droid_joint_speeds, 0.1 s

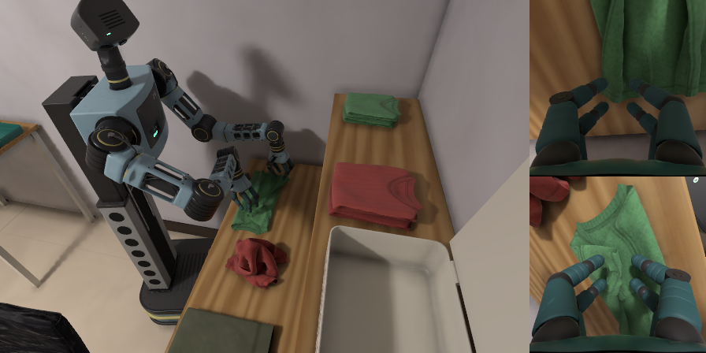R joints 61 18 -100 100 -138 94 133, 401 -65 47, 27 -29 -92, -67 63 -40, 33, tips 18 -24 131, 19 25 131, -19 25 131, -19 -24 131. L joints 28 -4 -15 72 4 -93 -14, 542 122 42, 11 -4 -99, -86 50 -12, 25, tips 19 21 131, 19 -20 131, -19 -20 131, -19 21 131. Torso joints 759. Base. Camera 494 -855 921, -2 74 -67, 100 -1 -5

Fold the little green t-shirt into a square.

[0.00, 0.00, 0.00, 0.00, 0.00, 0.00, 0.00, 0.71, 0.000, 0.000, 0.000, 0.000, 0.000, 0.000, 0.000, 0.000, 0.000, 0.000, 0.000, 0.000, 0.14, -0.03, -0.05, -0.24, -0.01, -0.04, -0.05, 0.77, 0.000, 0.000, 0.000, 0.000, 0.000, 0.000, 0.000, 0.000, 0.000, 0.000, 0.000, 0.000, 0.000, 0.000, 0.000, 0.00]
